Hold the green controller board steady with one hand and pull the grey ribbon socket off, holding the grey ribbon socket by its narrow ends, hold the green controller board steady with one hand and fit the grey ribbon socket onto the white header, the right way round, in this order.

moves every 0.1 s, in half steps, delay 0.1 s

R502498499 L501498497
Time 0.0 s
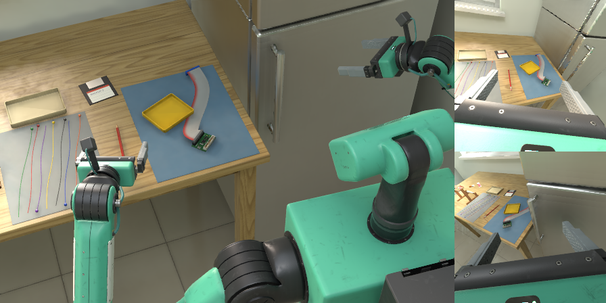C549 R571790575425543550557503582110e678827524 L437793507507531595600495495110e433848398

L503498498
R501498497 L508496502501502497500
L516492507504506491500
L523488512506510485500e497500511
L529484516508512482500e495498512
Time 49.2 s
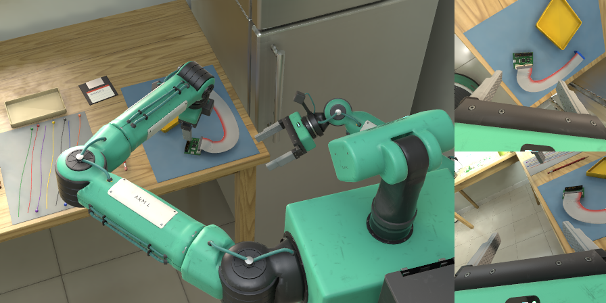C549 R518851552413541474480518596110e644852522 L475837569495594533534470589096e424780474

hold
hold
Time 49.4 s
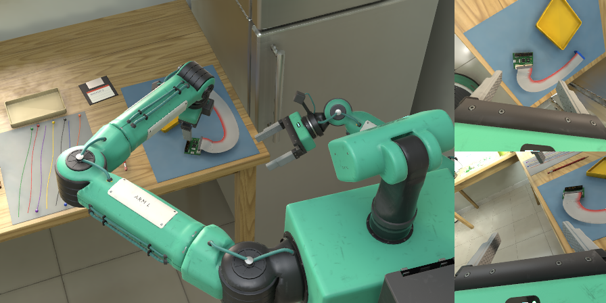C549 R518851552413541474480518596110e644852522 L475837569495594533534470589096e424780474

hold
L502498499
done
